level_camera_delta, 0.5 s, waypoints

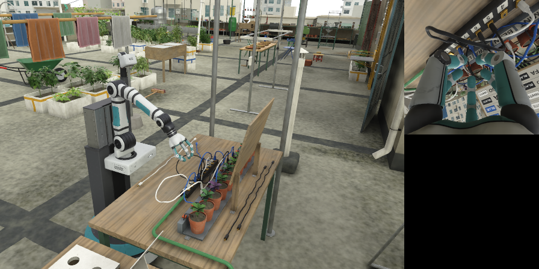R -65 821 1537, 55 79 -25, 72 -61 -33, 36, tips 0 -26 147, 25 -8 147, 16 21 147, -16 21 147, -25 -8 147. Base. Camera 983, 1 40 92, 100 -3 0

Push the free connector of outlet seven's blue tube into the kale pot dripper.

R546401519516519479492t500502500i498501500m498498500r502498499l502500500 B500500500
